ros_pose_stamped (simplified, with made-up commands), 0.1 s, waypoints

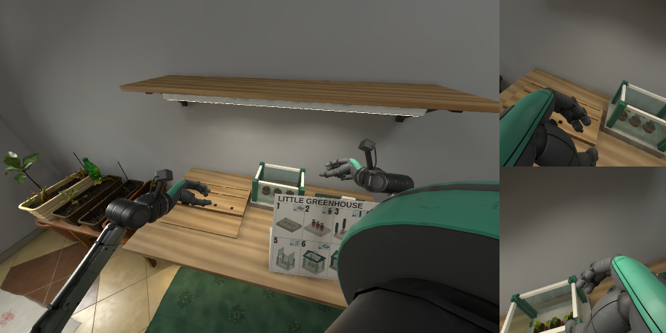R 343 -540 329, 77 24 -59, 29 -96 0, 44, tips 15 17 124, 24 76 126, 7 77 125, -10 40 66, -21 39 60. L 470 -125 304, -14 -76 -64, -98 18 0, 30, tips 15 -24 124, 24 -69 125, 6 -69 125, -10 -40 66, -22 -39 60. Base. Head -31 36. Camera 75 -46 696, 69 -42 -58, -52 -85 0
right_pose: {position: {x: 0.3434, y: -0.5400, z: 0.3291}, orientation: {x: -0.881, y: -0.132, z: -0.450, w: 0.069}}
right_gripper: {position: 0.0444}
right_thumb: {thumb_x: 0.0150, thumb_y: 0.0172, thumb_z: 0.1243}
right_index: {index_x: 0.0235, index_y: 0.0764, index_z: 0.1255}
right_middle: {middle_x: 0.0068, middle_y: 0.0769, middle_z: 0.1252}
right_ring: {ring_x: -0.0099, ring_y: 0.0404, ring_z: 0.0660}
right_little: {little_x: -0.0211, little_y: 0.0390, little_z: 0.0595}
left_pose: {position: {x: 0.4703, y: -0.1250, z: 0.3037}, orientation: {x: 0.582, y: -0.694, z: 0.272, w: 0.326}}
left_gripper: {position: 0.0303}
left_thumb: {thumb_x: 0.0150, thumb_y: -0.0239, thumb_z: 0.1240}
left_index: {index_x: 0.0237, index_y: -0.0691, index_z: 0.1252}
left_middle: {middle_x: 0.0062, middle_y: -0.0692, middle_z: 0.1252}
left_ring: {ring_x: -0.0100, ring_y: -0.0403, ring_z: 0.0662}
left_little: {little_x: -0.0217, little_y: -0.0392, little_z: 0.0597}
base: {forward: 0.0000, left: 0.0000, turn_left: 0.000}
head: {pan: -0.549, tilt: 0.621}

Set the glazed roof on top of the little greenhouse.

right_pose: {position: {x: 0.3433, y: -0.5399, z: 0.3298}, orientation: {x: -0.881, y: -0.132, z: -0.450, w: 0.069}}
right_gripper: {position: 0.0447}
right_thumb: {thumb_x: 0.0150, thumb_y: 0.0173, thumb_z: 0.1248}
right_index: {index_x: 0.0235, index_y: 0.0760, index_z: 0.1247}
right_ring: {ring_x: -0.0103, ring_y: 0.0405, ring_z: 0.0654}
right_little: {little_x: -0.0212, little_y: 0.0398, little_z: 0.0588}
left_pose: {position: {x: 0.4707, y: -0.1242, z: 0.3038}, orientation: {x: 0.581, y: -0.693, z: 0.273, w: 0.328}}
left_gripper: {position: 0.0301}
left_thumb: {thumb_x: 0.0151, thumb_y: -0.0238, thumb_z: 0.1240}
left_index: {index_x: 0.0236, index_y: -0.0692, index_z: 0.1252}
left_middle: {middle_x: 0.0062, middle_y: -0.0695, middle_z: 0.1252}
left_ring: {ring_x: -0.0096, ring_y: -0.0404, ring_z: 0.0659}
left_little: {little_x: -0.0211, little_y: -0.0393, little_z: 0.0597}
base: {forward: -0.0428, left: -0.0476, turn_left: 0.038}
head: {pan: -0.548, tilt: 0.621}
